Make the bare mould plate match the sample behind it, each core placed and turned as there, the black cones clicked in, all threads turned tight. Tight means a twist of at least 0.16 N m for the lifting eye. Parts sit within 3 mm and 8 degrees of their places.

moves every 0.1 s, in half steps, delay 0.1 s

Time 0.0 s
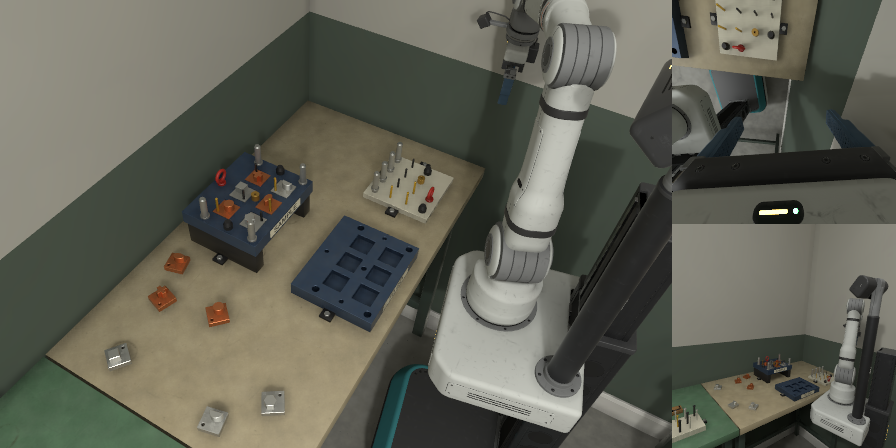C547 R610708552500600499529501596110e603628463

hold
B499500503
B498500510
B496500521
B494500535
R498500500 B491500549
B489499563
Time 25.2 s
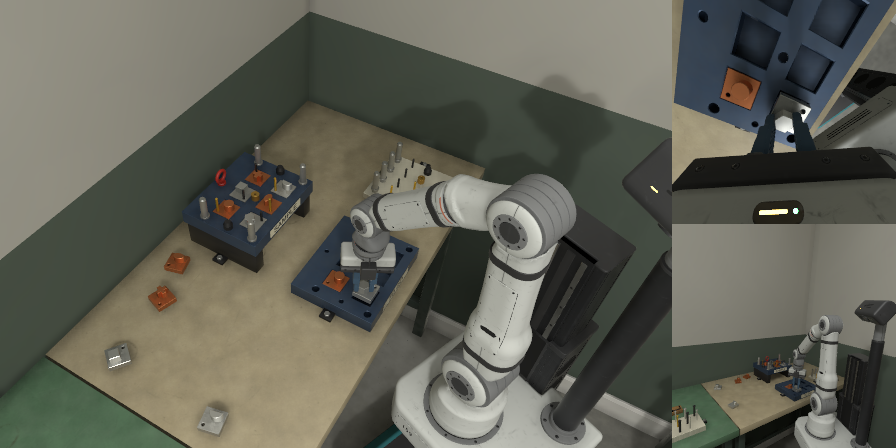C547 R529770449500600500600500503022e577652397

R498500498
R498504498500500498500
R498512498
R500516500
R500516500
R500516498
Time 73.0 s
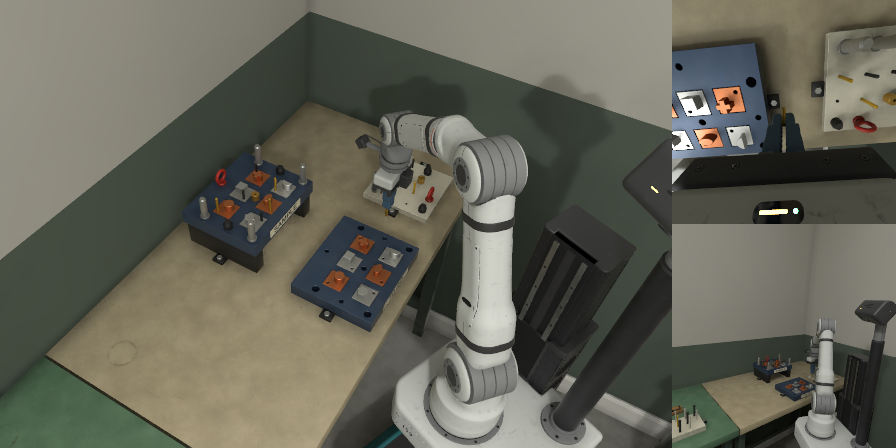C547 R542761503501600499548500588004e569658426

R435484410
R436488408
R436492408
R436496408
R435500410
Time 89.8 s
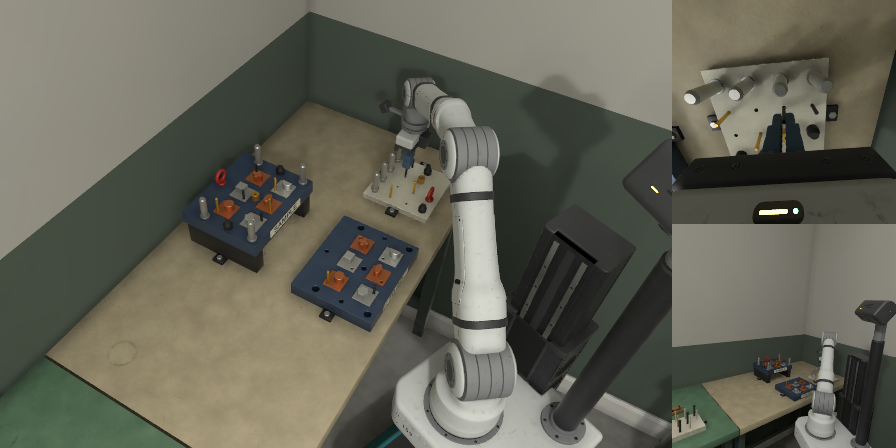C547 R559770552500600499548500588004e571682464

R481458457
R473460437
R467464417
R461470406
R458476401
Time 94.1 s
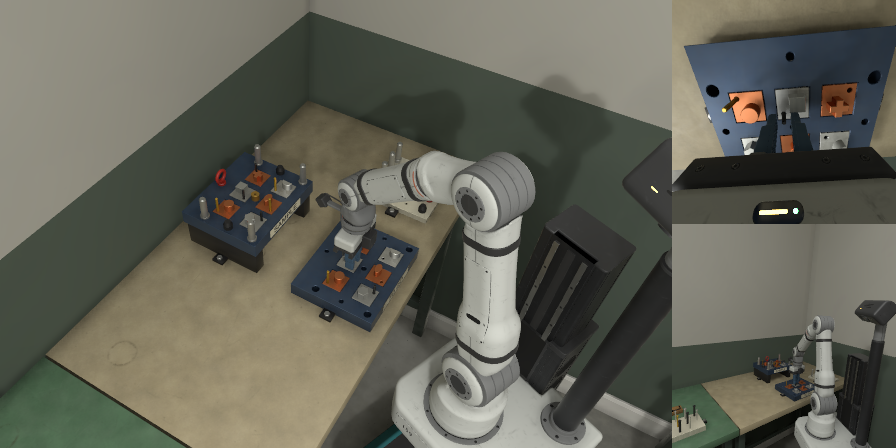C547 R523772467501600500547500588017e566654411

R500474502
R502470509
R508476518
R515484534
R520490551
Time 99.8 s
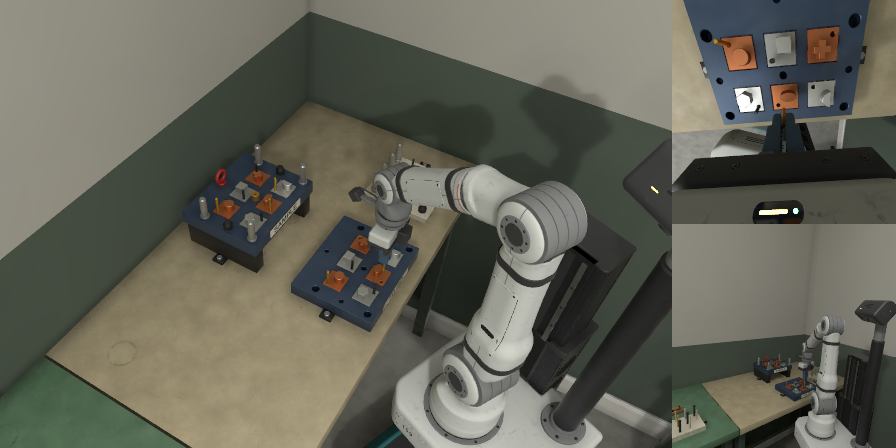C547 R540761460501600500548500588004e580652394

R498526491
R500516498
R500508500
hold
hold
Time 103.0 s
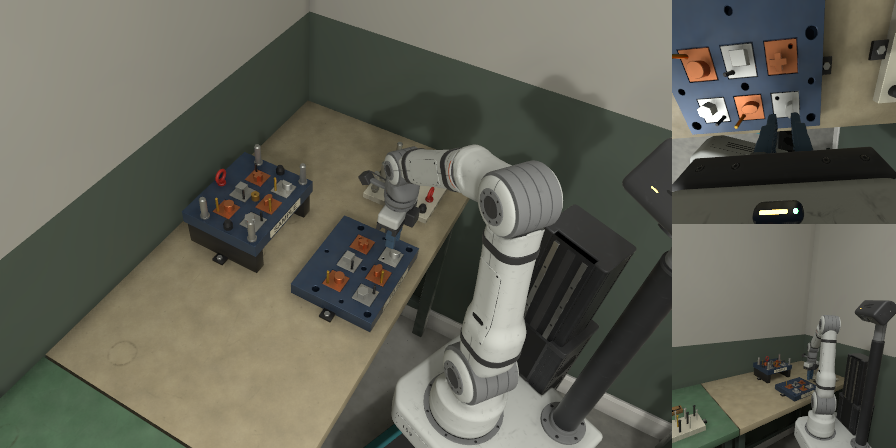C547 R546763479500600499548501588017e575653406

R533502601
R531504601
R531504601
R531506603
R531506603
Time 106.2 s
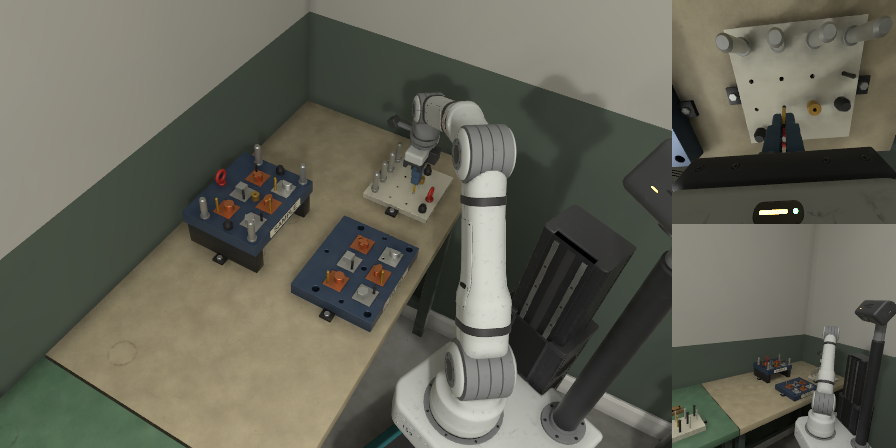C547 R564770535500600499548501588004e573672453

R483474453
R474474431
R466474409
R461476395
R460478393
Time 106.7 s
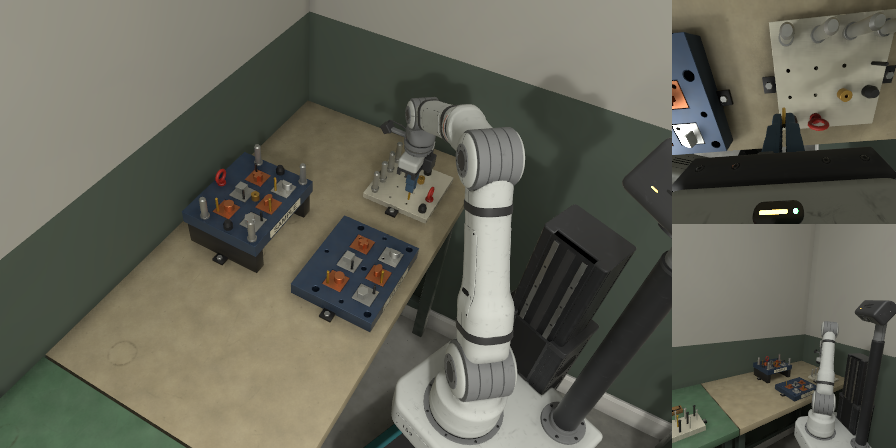C547 R558764520501600500548500588004e572664441

R460480393
R460484393
R460486391
R460490393
R462494402
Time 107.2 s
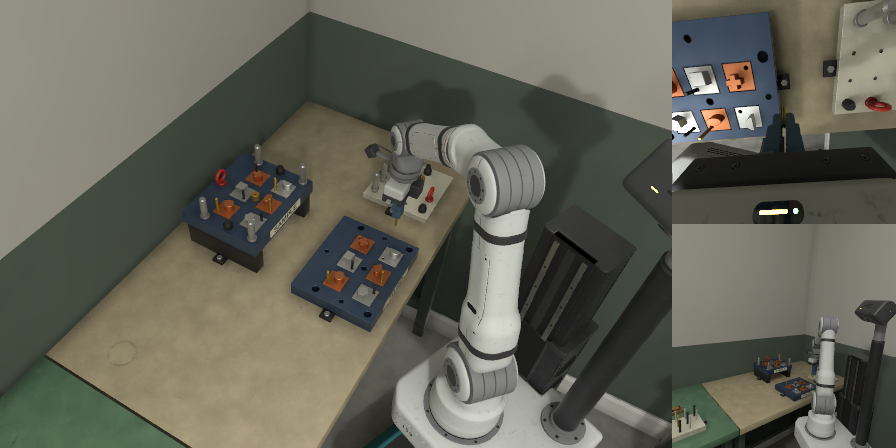C547 R548760492501600500548500588004e572655418

R469502418
R476512440
R484526462
R490530479
R498526491
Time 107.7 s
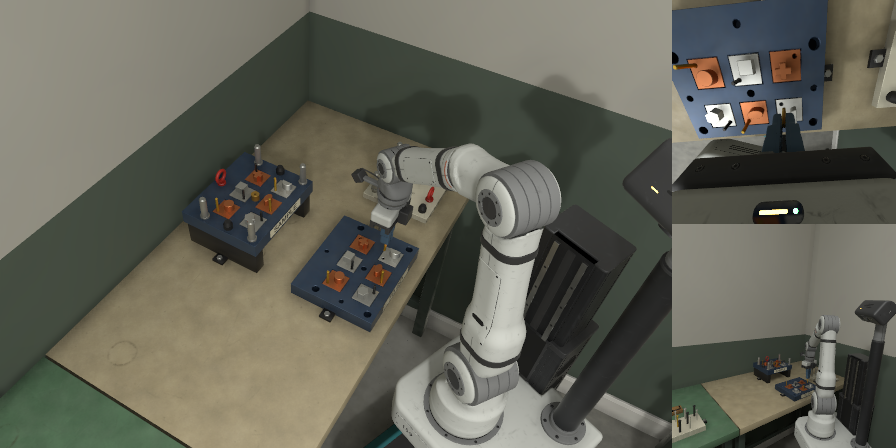C547 R541763476501600499548500588004e574653406

R500516498
hold
hold
hold
R500508502
R498518500
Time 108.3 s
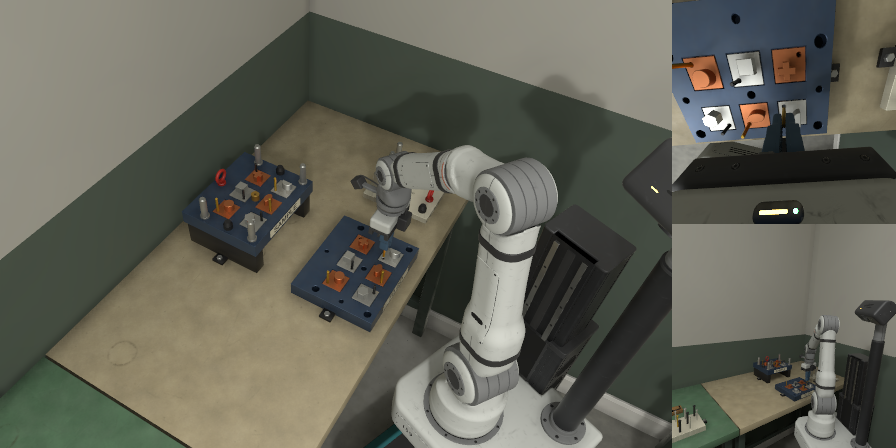C547 R541765475501600499548500588004e574653407

R498524500
R500520500502502500500
R500516500
R500512500
hold
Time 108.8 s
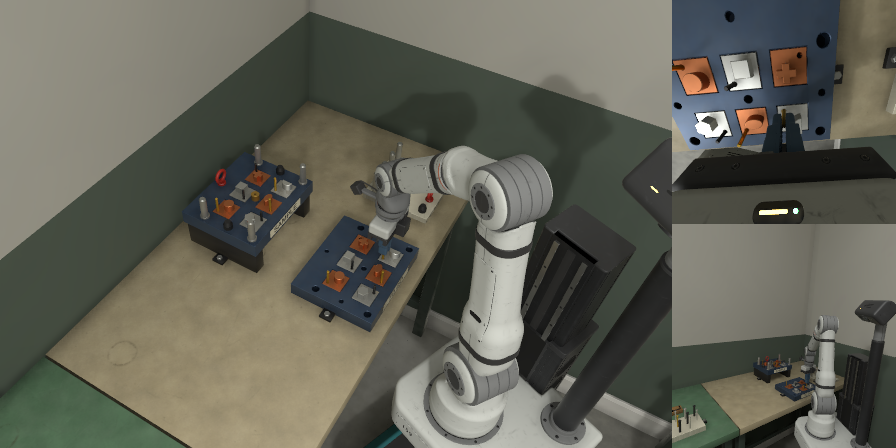C547 R541770475500600500549500587004e572653410

R500502500
hold
hold
R500500500498500500513
hold
hold
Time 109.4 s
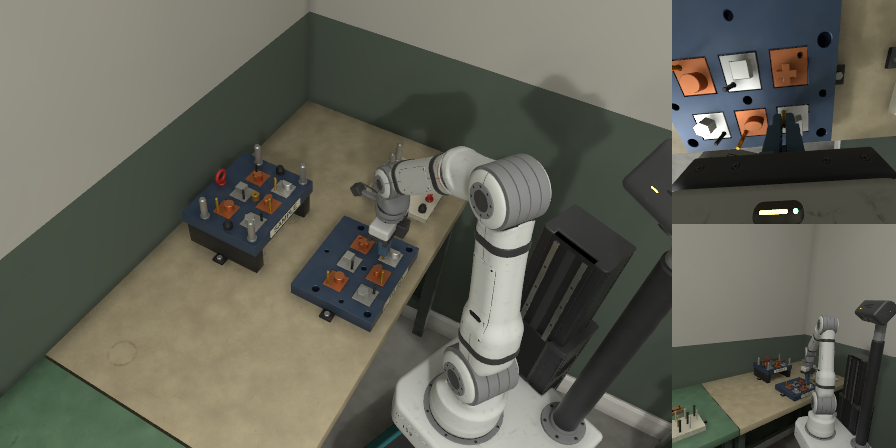C547 R541771475500600500548500587004e572653410

hold
R500494500
R500486500
R500476500
R500470498
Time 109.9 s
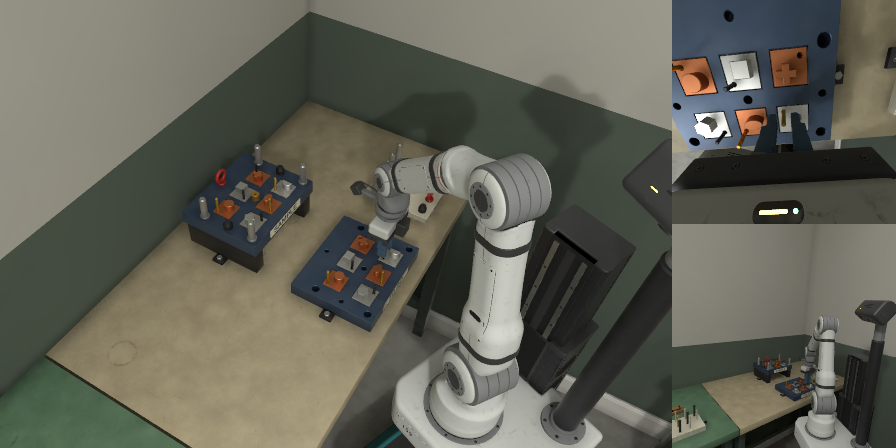C547 R541770475501600499549500587017e572653410

R501472504
R503478513
R508486530
R514492550
R519498574
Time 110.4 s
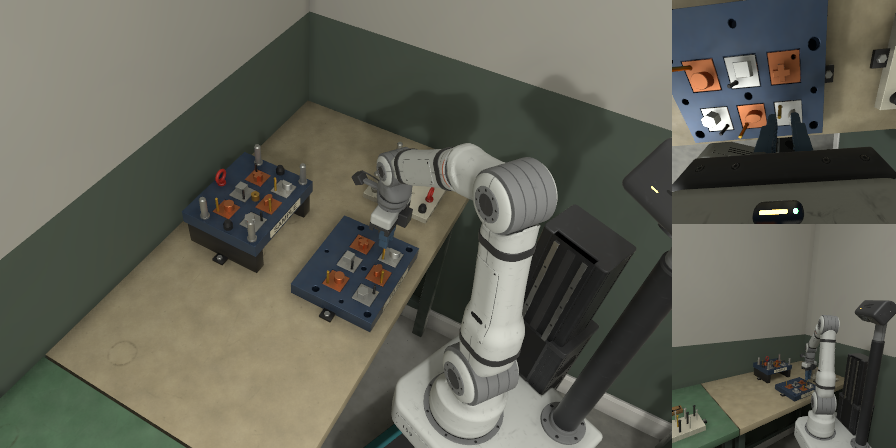C547 R542764478500600499549500587017e573653408

R524502595
R530504607
R531506611
R531508613
R531508613
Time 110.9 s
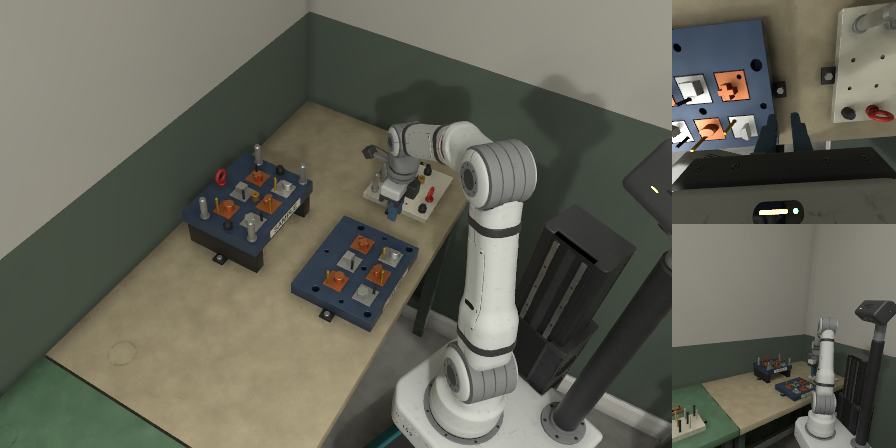C547 R548764501500600499549501587017e571658425

R531510613
R531510611
R529512613
R531512613
R531512613
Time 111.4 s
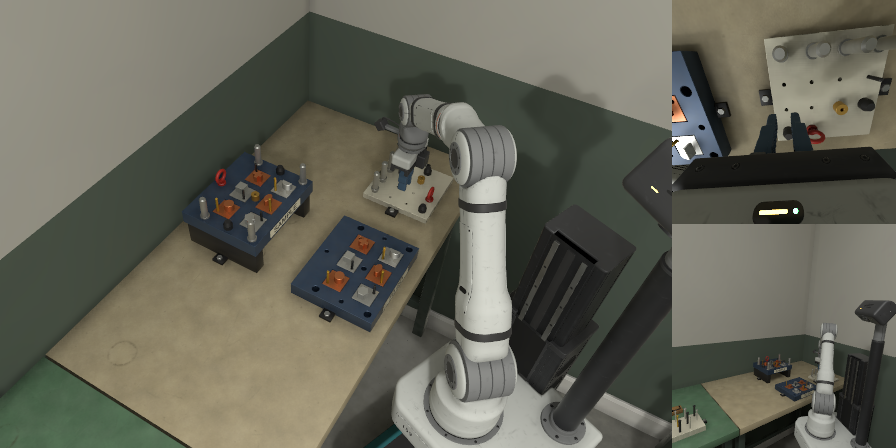C547 R556767530500600499549501587017e571668448

R531512611
R527514602
R522514587
R517514563
R510516539
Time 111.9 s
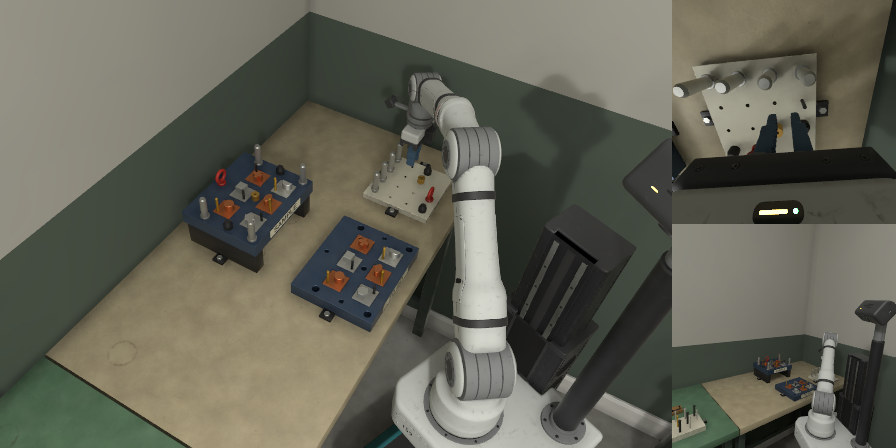C547 R563770556500600499549501587017e572686468

R506520522
R502522509
R500518502
R498514500
R498508500
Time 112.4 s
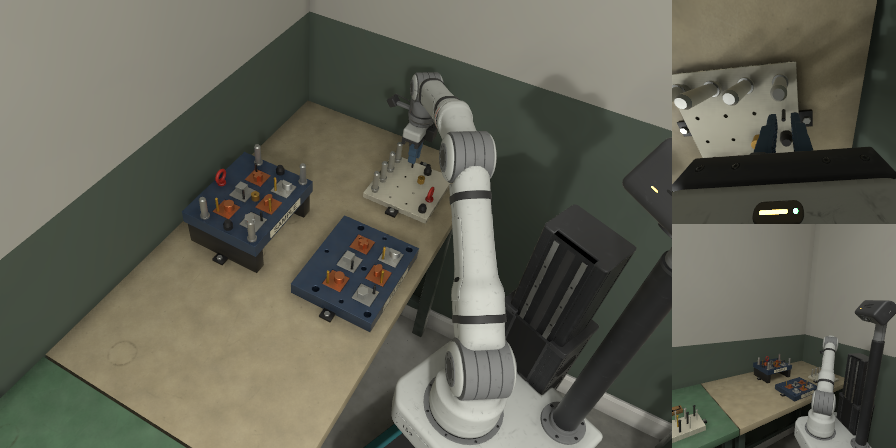C547 R565775562500600499549501587017e573692473

hold
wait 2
R500500500
R500500500502500500482
hold
R500500500500500500500
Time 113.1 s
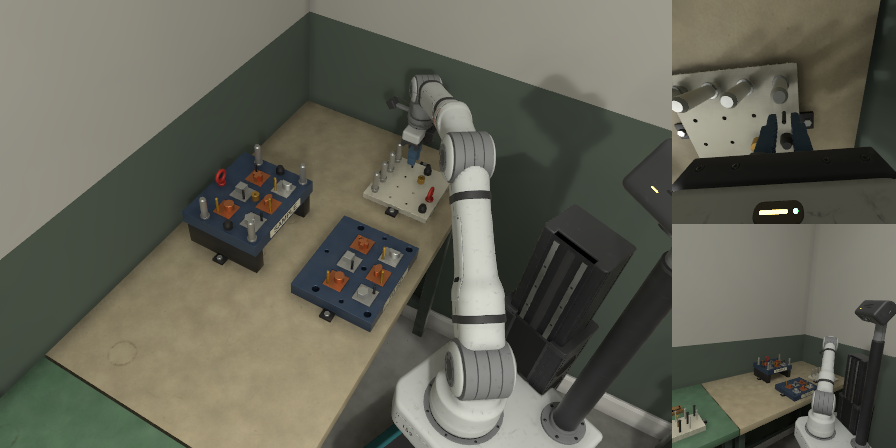C547 R565776562500600500549500587017e573692473

hold
hold
hold
R500500498
R500494498
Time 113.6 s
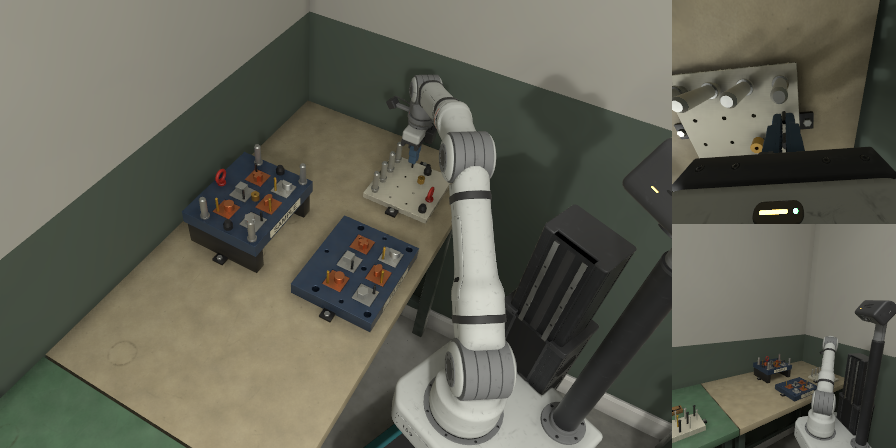C547 R565776562500600500549500587004e573692473

R500486500
R500478500
R498474498
R495474493
R491478484
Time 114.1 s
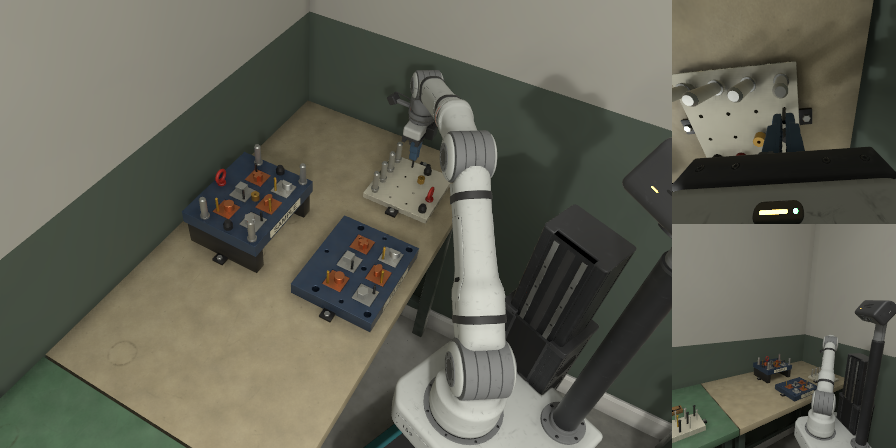C547 R565772562500600500549500587004e573691472

R482482468
R474486449
R462486430
R457486417
R452486408
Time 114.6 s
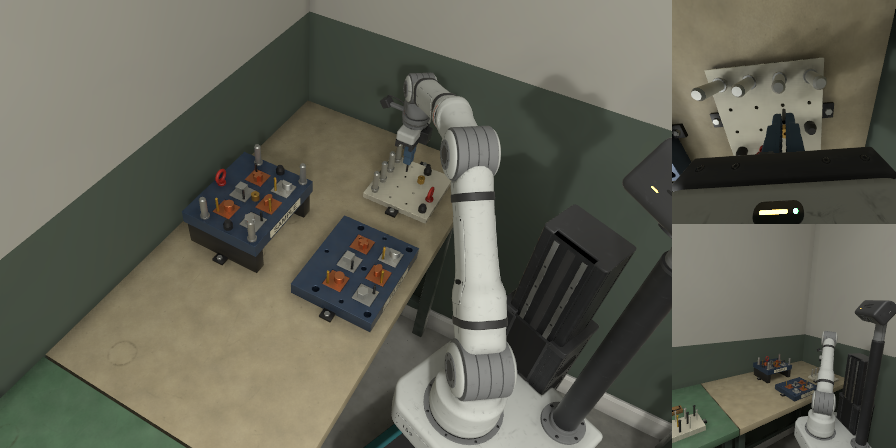C547 R558768550500600500549500587004e571682464

R451488405
R451490405
R452492408
R452492408
R450492407
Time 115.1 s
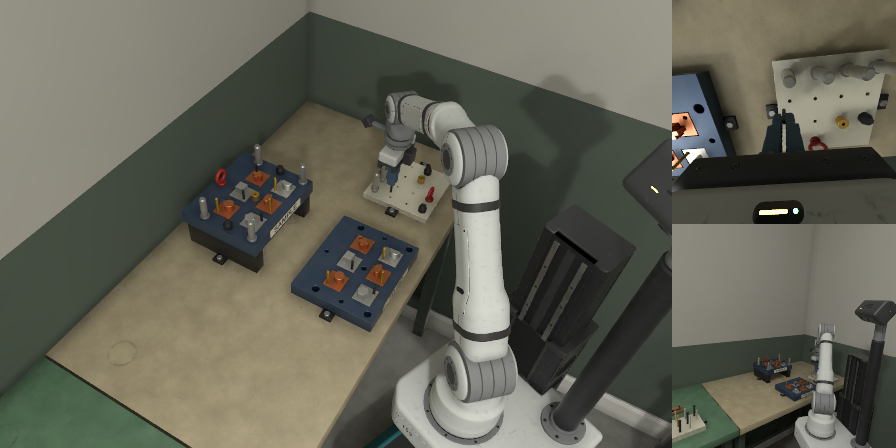C547 R546765526501600500549500587004e567668447

R451494405
R452496408
R452498408
R452500410
R460502422
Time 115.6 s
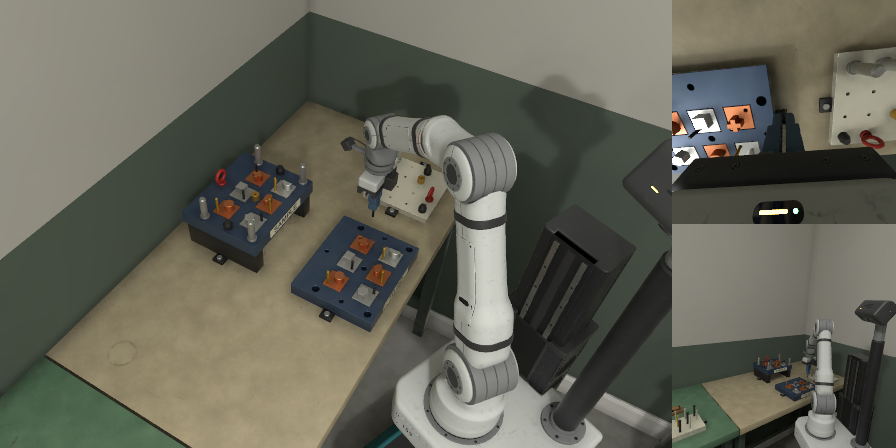C547 R534764503501600500549500587004e565660430

R468506438
R478510458
R487510475
R494506489
R499502496
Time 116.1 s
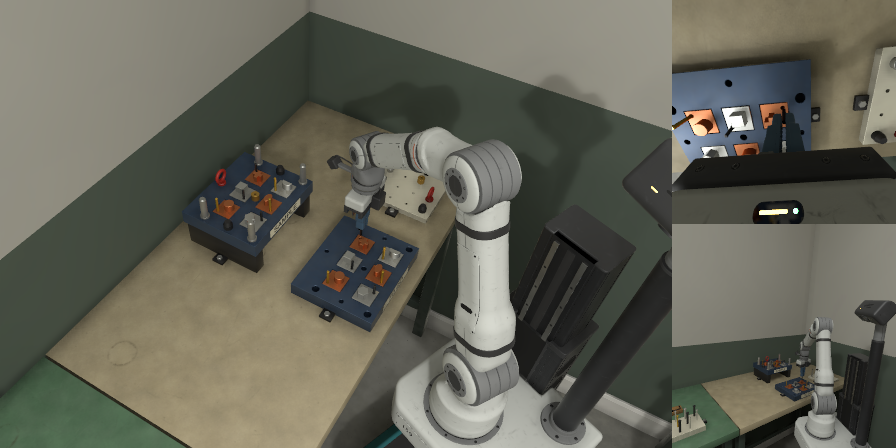C547 R528766491501600500549500587004e565657422

hold
hold
R500508500
R500518500500498500500
R500522502
R500520502
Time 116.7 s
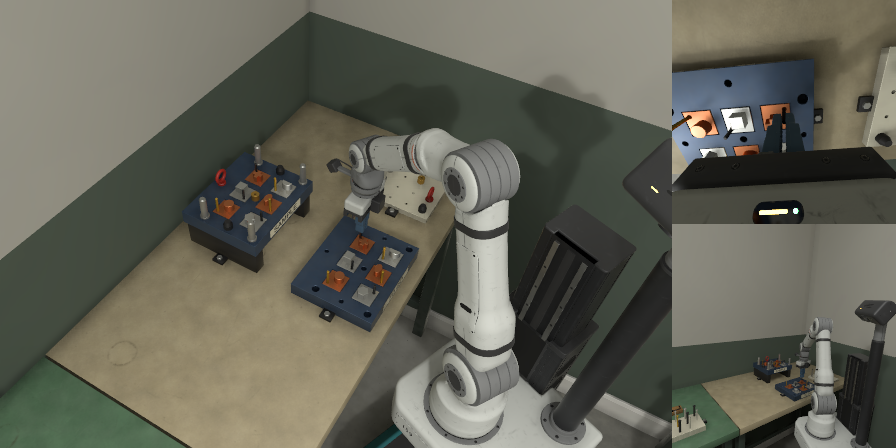C547 R528769491501600500548500588004e564658423

R500516500
R500512500
R500506500
hold
hold
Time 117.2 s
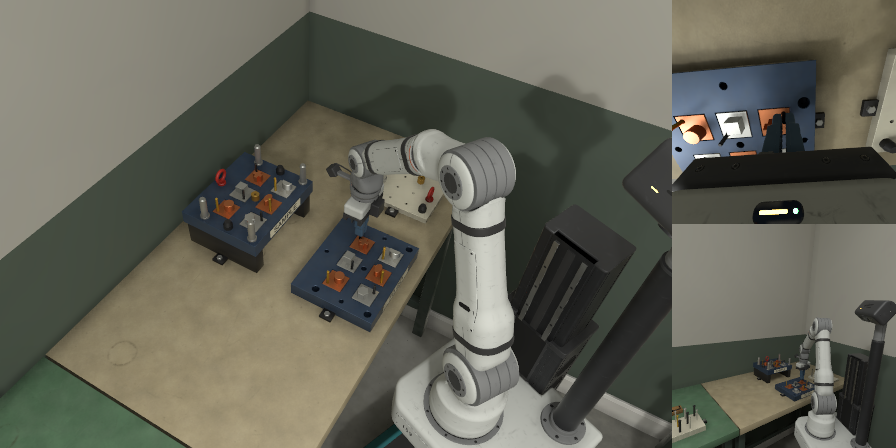C547 R528772491500600500548500588004e563658425

R500500500500500500513
hold
hold
hold
hold
hold
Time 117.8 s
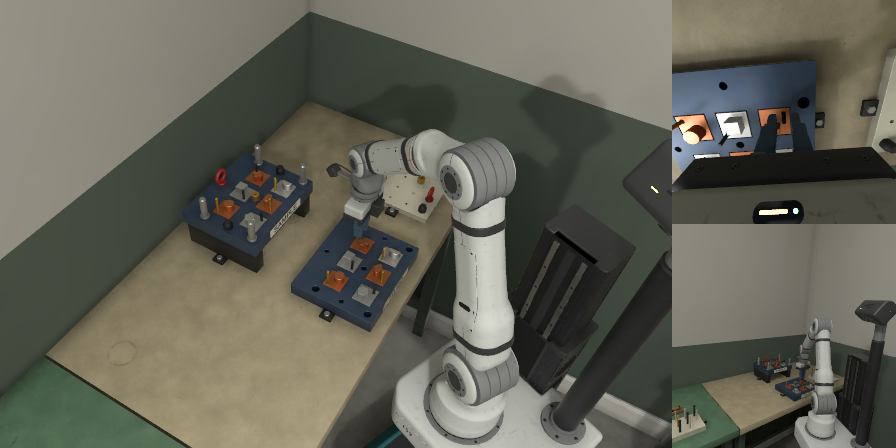C547 R528772491500600500548500588017e563658425

R500494500
R500480500
R502474502
R506476510
R516484522
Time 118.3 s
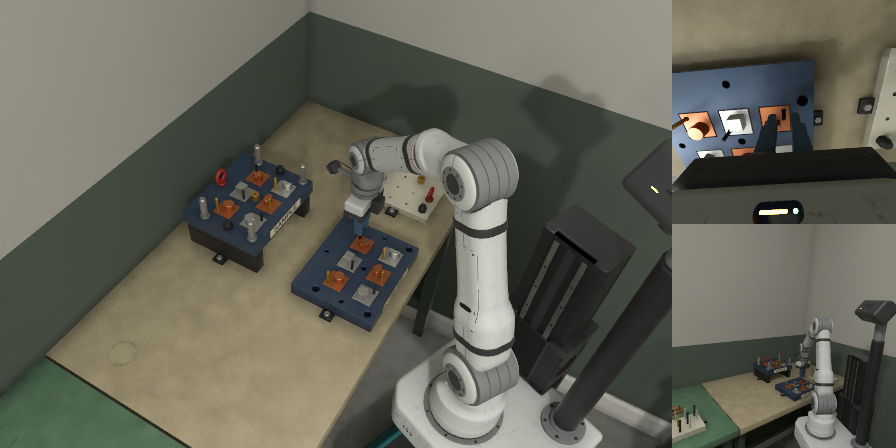C547 R528769491500600500548500588017e564658423

R527490536
R540496554500500500514
R552500571
R560504581
R564506583
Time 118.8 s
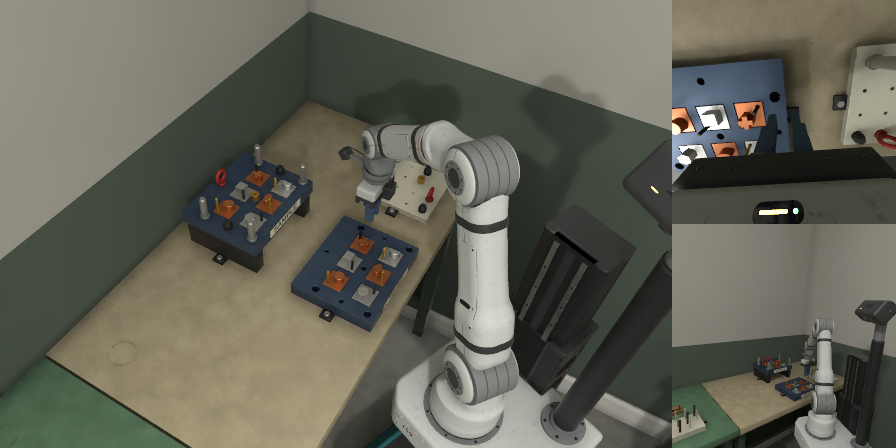C547 R535766502500600500548500588018e566659428

R564508583
R562510583
R562512583
R562512583
R562512583
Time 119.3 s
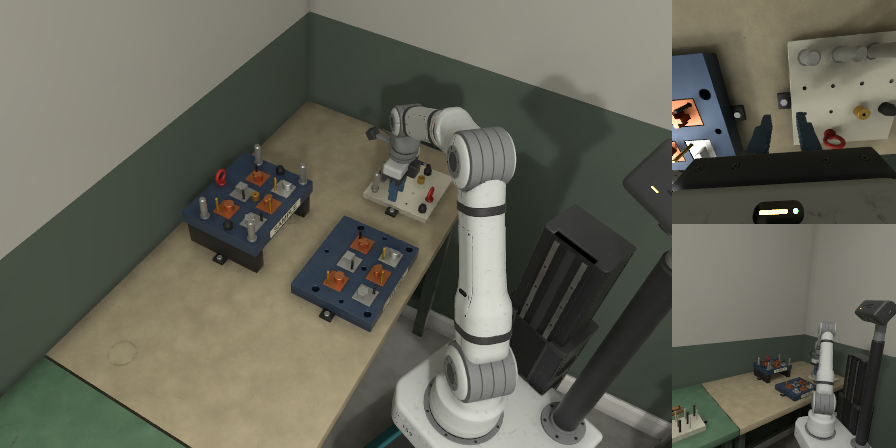C547 R551768522500600499548501588031e569666443

R562512583
R557514576
R548516563
R535518546
R522520529
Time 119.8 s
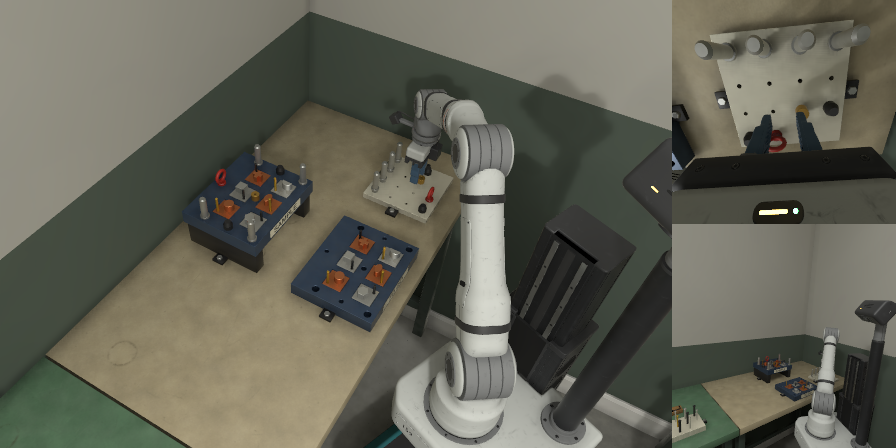C547 R565772541500600499548501588031e574676458

R513524515
R503526505
R500524502
R498520500
R500512500
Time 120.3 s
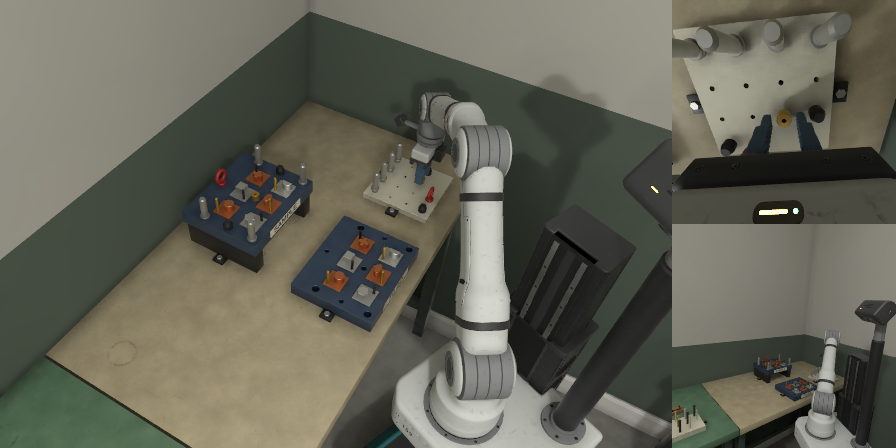C547 R569778546500600500548500588031e575680462

hold
hold
R500500500500500500468
hold
hold
hold
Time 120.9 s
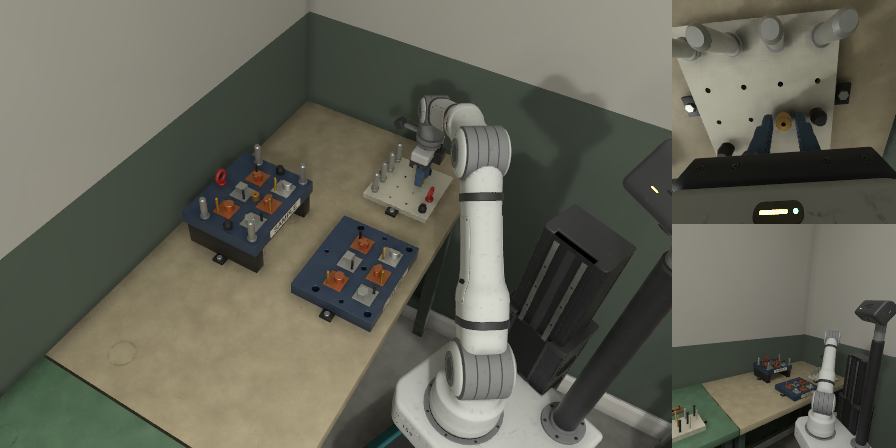C547 R569780546500600500548500588025e575680463

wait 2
R498498500
R498492500
R500484500
R500478500
R498476498
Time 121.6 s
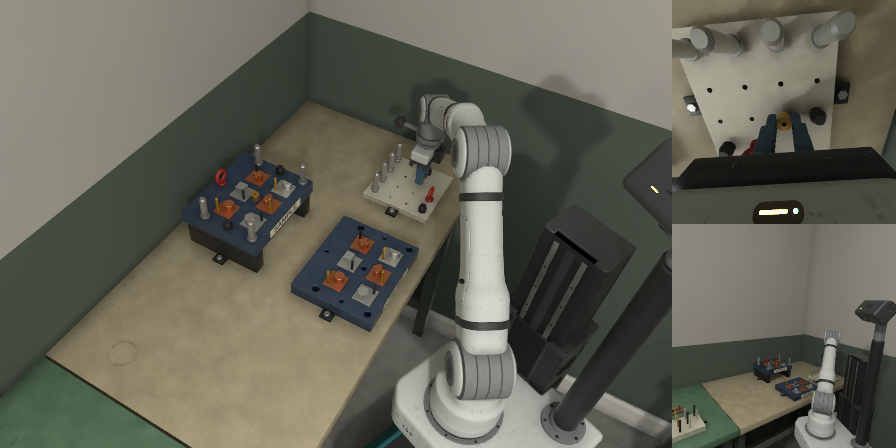C547 R569778546500600500548500588019e575680463

R496474491
R492474482
R481474463
R471476445
R462476422
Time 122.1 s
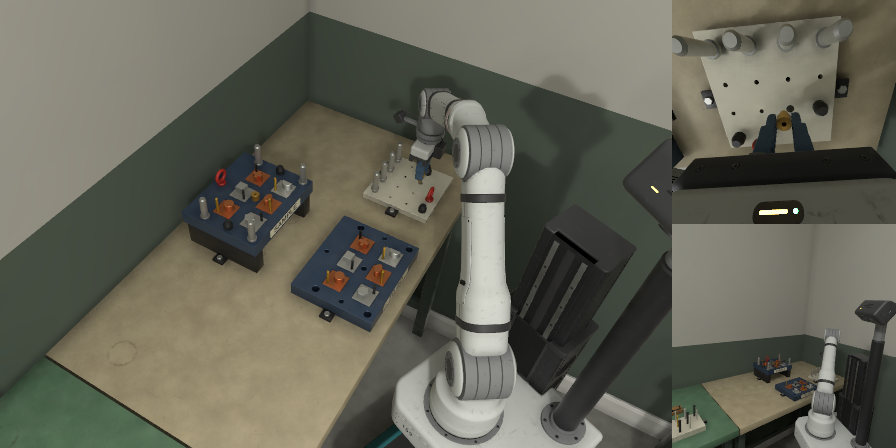C547 R567772543500600500548500588019e575676458

R455476406
R449478397
R447478396
R449480397498500500500
R449480397
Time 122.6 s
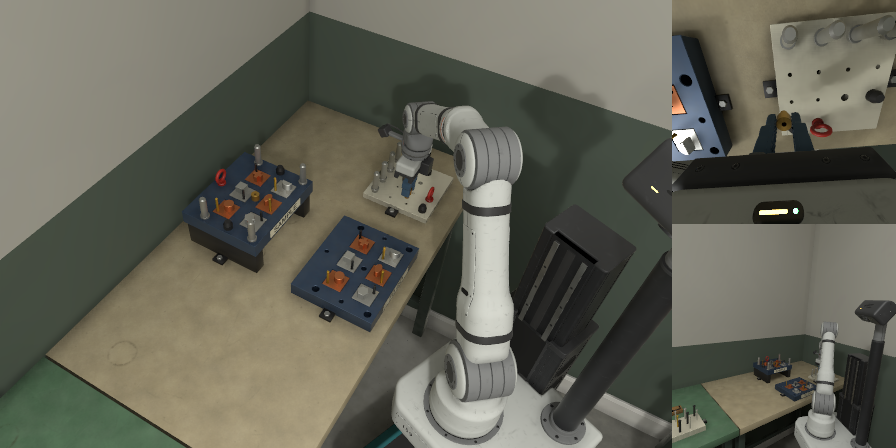C547 R556767520500600500548500588019e571664440

R449482397
R448484399
R448488399
R449490397
R449494397
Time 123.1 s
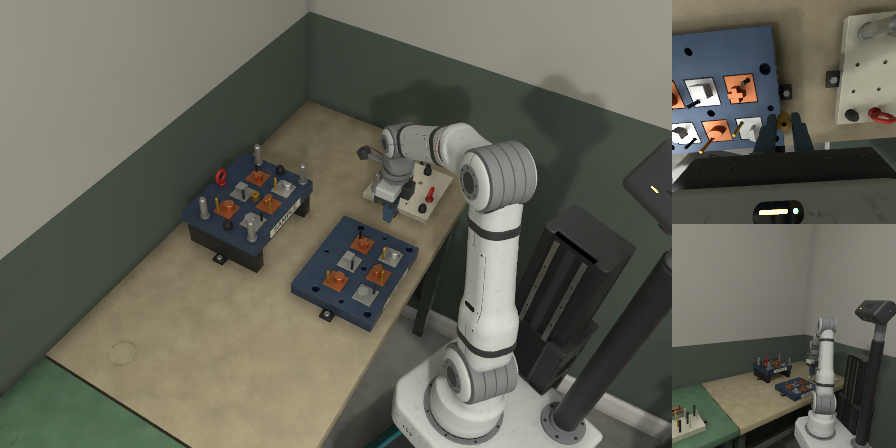C547 R543763494501600500548500588019e570656420

R450498399
R455506415
R464514431
R475528454
R486534472
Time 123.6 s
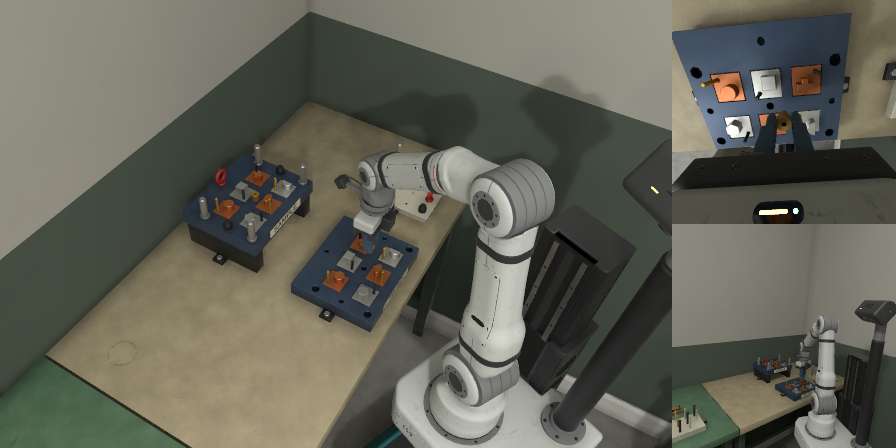C547 R532763471501600500548499588019e572653406

R492532488
R497522497
R500512500
hold
hold
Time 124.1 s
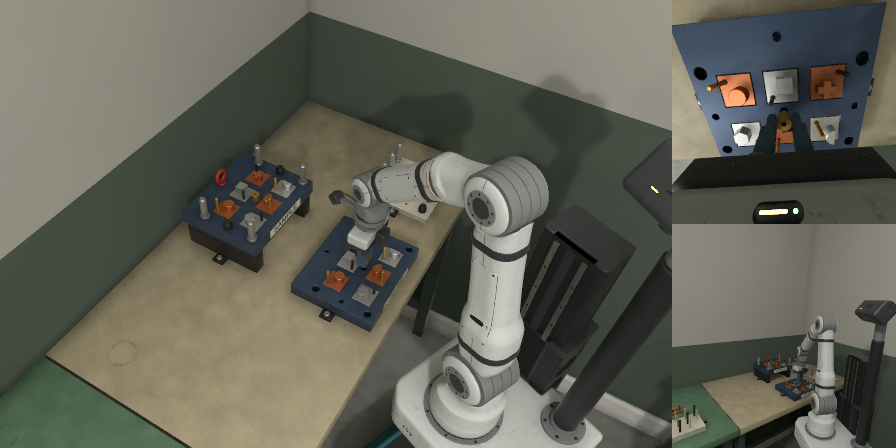C547 R530770468501600500548500588019e570653408

hold
R500506500
R500512500
R500518500
R500518500
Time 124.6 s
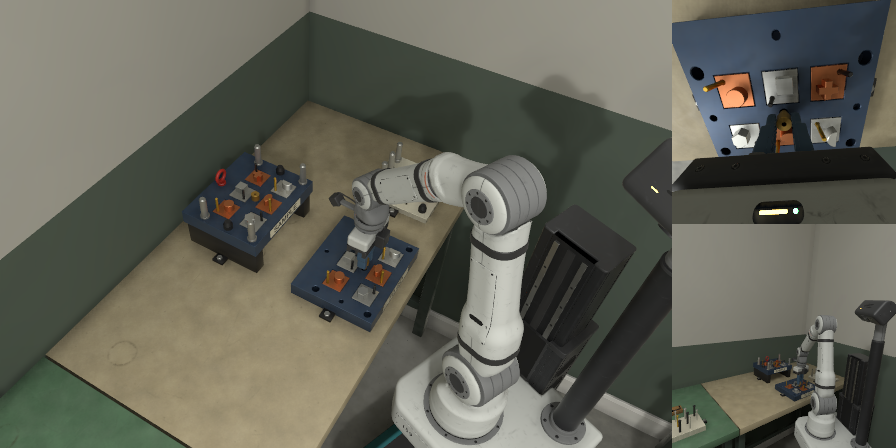C547 R530772468501600500548500588019e570653408

R500518498
R500516500
R500512500
R500508500
hold
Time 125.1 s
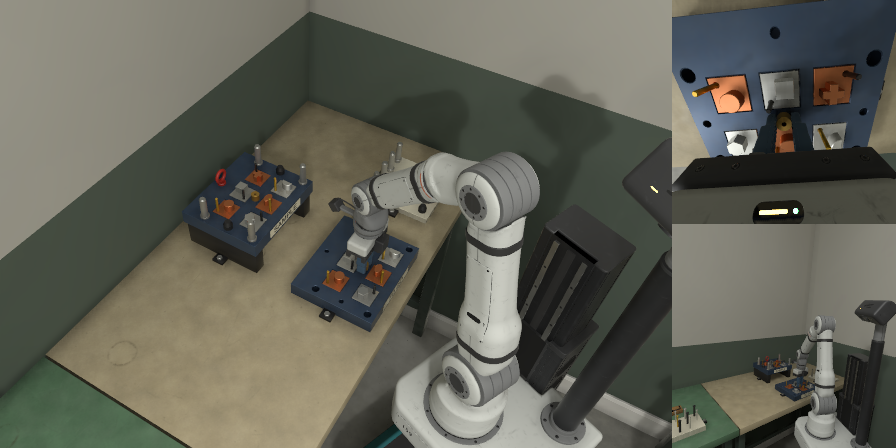C547 R530775467501600500548500588019e568654411

hold
R500500500500500500512
hold
hold
hold
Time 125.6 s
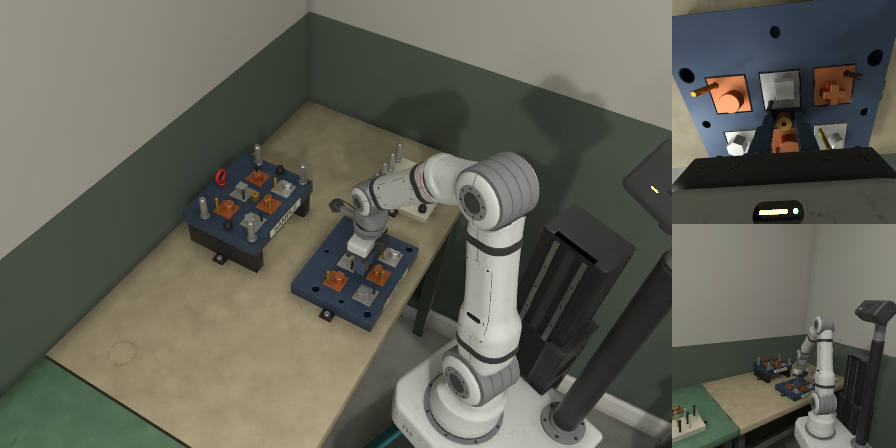C547 R530776467501600500548500588031e568654411

R500498500
R500488500
R500476500
R500462500
R502456500
